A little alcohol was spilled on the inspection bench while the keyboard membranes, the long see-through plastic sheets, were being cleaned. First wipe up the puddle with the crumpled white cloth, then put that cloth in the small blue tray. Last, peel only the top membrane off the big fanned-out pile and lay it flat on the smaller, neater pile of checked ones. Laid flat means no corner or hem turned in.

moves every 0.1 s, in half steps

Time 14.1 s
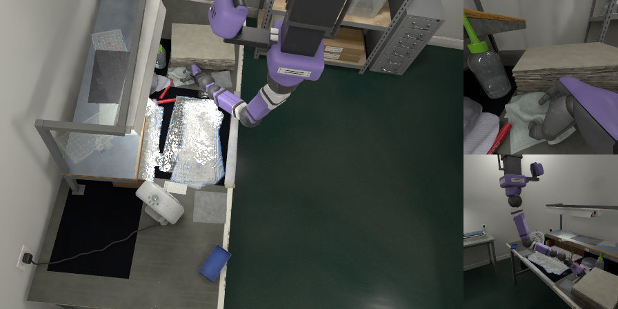C562 R487939589434574515522500597019t515520622i515573623m506536587r491531578l481532571e565876492

Rt500502500i500490500
Rt500504499i500489499
Rt500508499i500493499
Rt500512500i500497500
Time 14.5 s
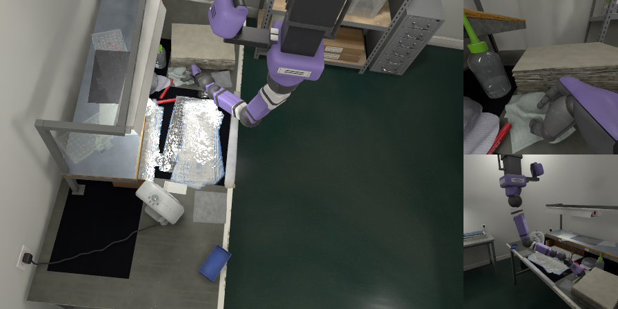C562 R487939589434574515522500597009t515525622i516563622m506536587r491531578l481532571e565876492

hold
Rt500504500i500501500
Rt500503500i500498500
Rt501514495i502486497m500500498r500500498l501500498
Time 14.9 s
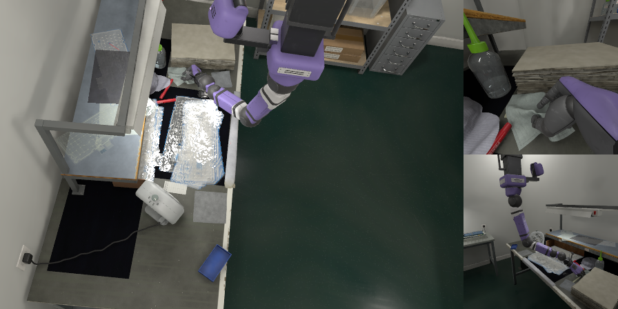C562 R487939589434574515522501597001t515533622i516562622m506536587r491531578l481532571e565876492

Rt500502500i500498500m500501500r500500499l501501500
hold
Rm500500501
hold
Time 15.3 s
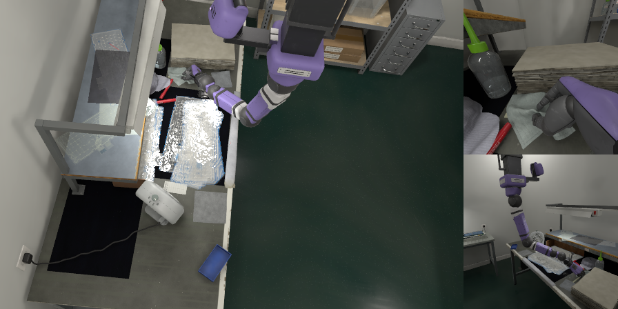C562 R487939589434574515522500597000t515535622i516561622m506537587r491531578l482532570e565876492

hold
R502498501t500503500i500498500
R503496500t500506500i501495499
hold
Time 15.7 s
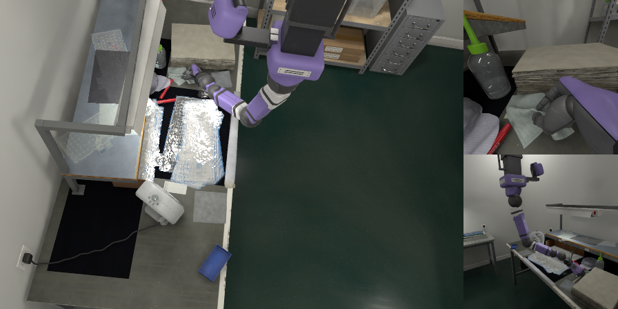C562 R488939590434574515522500597000t515538622i516558622m506536587r491531578l482532570e565876492

R503498500t500505500i501496499
R504496501t500505500i500497499
R506494499
R504484498t500506499
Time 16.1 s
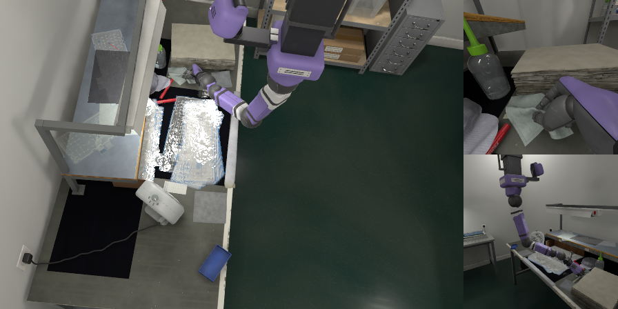C562 R489938589435574515522501597000t515539623i517555621m506537587r491531578l482532570e566877491

R502470497t500507499i500501500
R502462497
R508464493t500508499i499508502
R515470486500502500500t500506497i499509502
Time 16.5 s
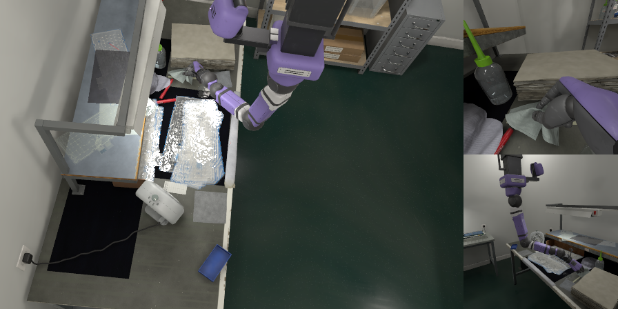C562 R490930588435574515523500597000t516541624i516560622m506538588r491531578l482532570e568877488

R524480481t501513494i500499500m500498496r500499497l501499498
R536492472500504500500t501522490i502486496r500499496l501499496
R544500468500506500500t501521490i502483495m500498496r500499496l502499496
R548504463500506500500t498499501i500499500m500499501r500501502l500501502
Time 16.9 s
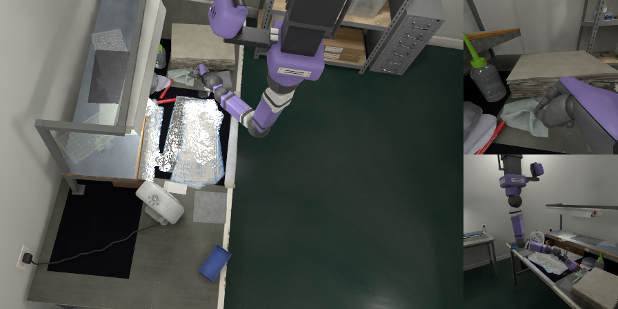C562 R498929582435574517526501597000t518548621i516558621m506538586r492530575l483531566e574879481

R546504465500506500500i500499500l500501504
R532504477t497496501
R512502491i501496499
Ri501496499
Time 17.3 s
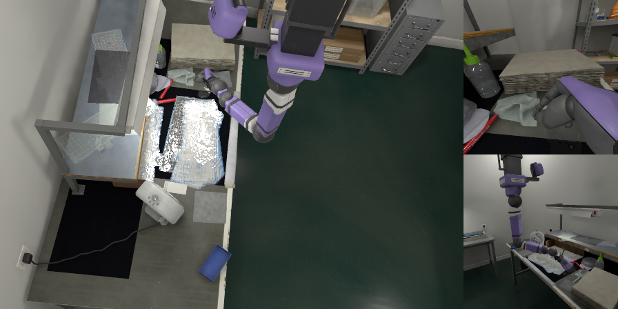C562 R504929578436574518528501596000t517542623i517556621m506537586r492532578l482532570e579879475

R499500502t498494499i500501500
R491502508500498500500t498486500i498511502
R479500522t498479500i498519502
R468496533500496500500t499474500i498525501
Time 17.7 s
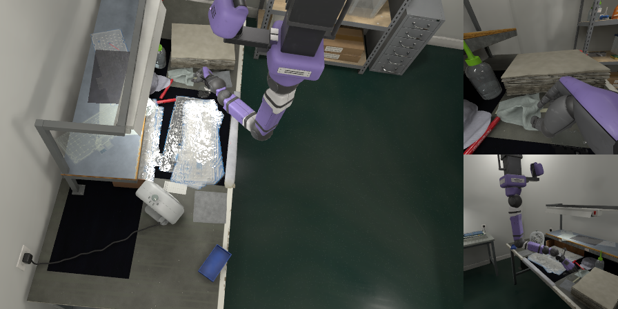C562 R501929581435574518527501596011t515527623i515569623m506537587r492532578l482532570e577879477

R464498535500494500500t500477500i499522500
R466504532500494500500t500485499
R470508527
R476512519500498500500i500502500
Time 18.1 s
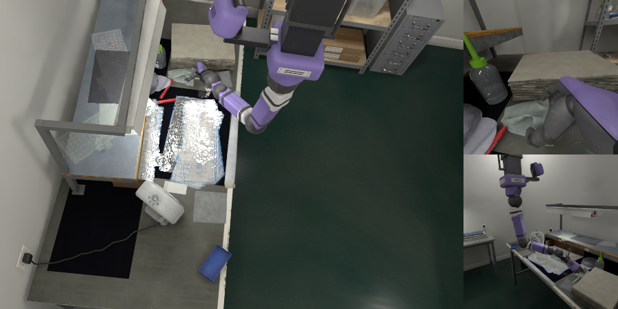C562 R494930588435574515524500597038t515508622i515587622m506537587r492532578l482532570e571878485

R480516513
R487520508501498498500
R488522506
R489524504
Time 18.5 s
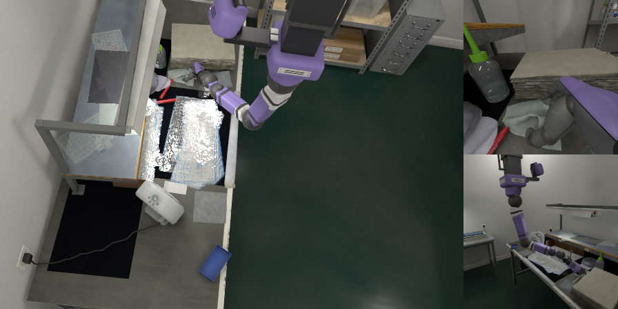C562 R490935589435575515522500597039t515508622i515587622m506537587r492532578l482532570e568877489

R489524504
R489524504
R492522504
R495514504
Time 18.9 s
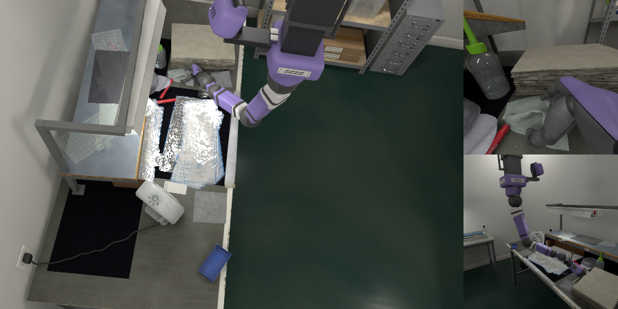C562 R488939590435574515522500597039t515508622i515587622m506537587r492532578l482532570e565876492

hold
hold
hold
R500502500t500506500i500492500
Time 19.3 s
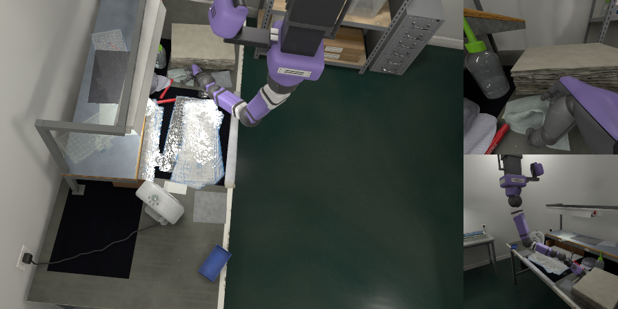C562 R488940590435574515522500597039t515508622i515587622m506537587r492532578l482532570e565876493

Rt500511500i500487500
hold
Ri500487500
Rt500503500i500489500
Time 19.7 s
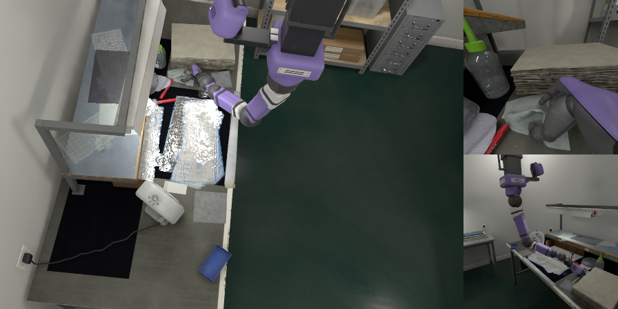C562 R488940590435574515522500597020t515519622i515571623m506537587r492532578l482532570e565876493

Rt500503500i500490500
Rt500506500
Rt500507500i500496499
Rt500511500i501496499
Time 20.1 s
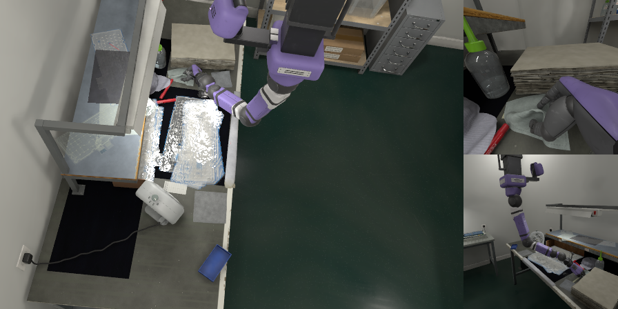C562 R488940590435574515522500597010t515525622i516563622m506537587r492532578l482532570e565876493

Rt500511500i500498500
Rt500504500i500502501
Rt500504500
Rt500503500i500498500
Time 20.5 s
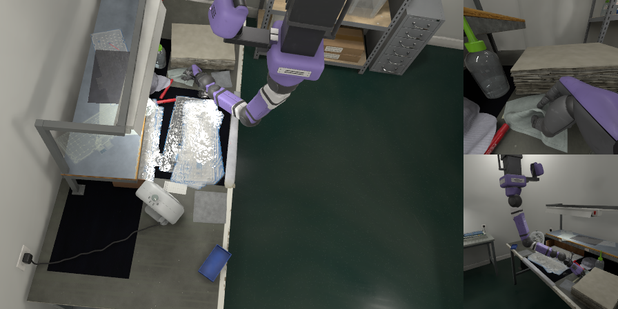C562 R488940590435574515522500597003t515532622i516564622m506537587r492532578l482532570e565876493

Rt501507498i501493499m500499499r500499499l500500499
Rt502518493i503481495m500498496r500499496l501500497
Rt503528486i505471488l501499496
Rt499496502i499505501m500501501r500500501l500500502
